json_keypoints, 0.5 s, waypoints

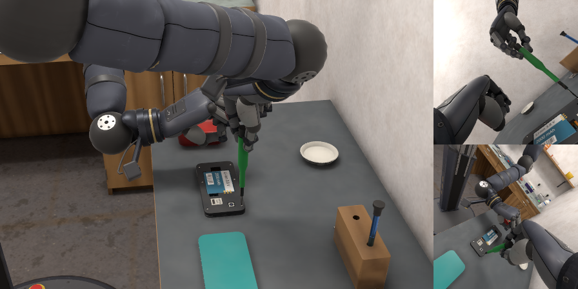R 499 -153 1019, 4 7 -100, -51 86 4, 1, tips 13 38 124, 15 62 125, 7 45 62, -10 43 56, -21 40 52. L 490 -36 962, 83 26 -49, -51 2 -86, 0, tips 21 -44 81, 17 -48 124, 6 -44 74, -10 -40 66, -23 -38 60. Base. Camera 509 -868 1489, -6 83 -56, 100 7 -1
{"right": {"points": [494.3, -161.6, 1138.5, 503.8, -162.0, 1018.5, 493.3, -144.4, 1019.3], "thumb": [13.4, 37.9, 123.9], "index": [15.3, 62.2, 124.9], "middle": [6.7, 44.7, 62.3], "ring": [-9.9, 42.6, 56.3], "little": [-21.1, 40.2, 52.4]}, "left": {"points": [389.7, -66.6, 1020.5, 484.5, -35.7, 952.9, 494.7, -36.1, 970.1], "thumb": [21.1, -44.0, 80.6], "index": [17.2, -47.9, 124.4], "middle": [6.1, -43.7, 74.1], "ring": [-10.2, -40.4, 66.4], "little": [-22.6, -38.3, 60.1]}, "base": [0.0, 0.0, 0.000]}

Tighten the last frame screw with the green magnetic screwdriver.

{"right": {"points": [489.4, -160.1, 1135.5, 497.6, -164.1, 1015.4, 496.9, -144.1, 1016.4], "thumb": [16.6, 55.6, 117.2], "index": [18.3, 42.6, 117.8], "middle": [6.6, 44.3, 63.1], "ring": [-10.5, 42.1, 56.7], "little": [-20.4, 40.2, 52.7]}, "left": {"points": [390.2, -66.8, 1020.2, 484.9, -35.8, 952.6, 495.2, -36.2, 969.8], "thumb": [21.1, -43.9, 80.6], "index": [16.8, -47.8, 125.0], "middle": [5.9, -43.9, 74.8], "ring": [-9.9, -40.3, 66.1], "little": [-22.6, -38.4, 60.0]}, "base": [0.2, -0.1, 0.000]}
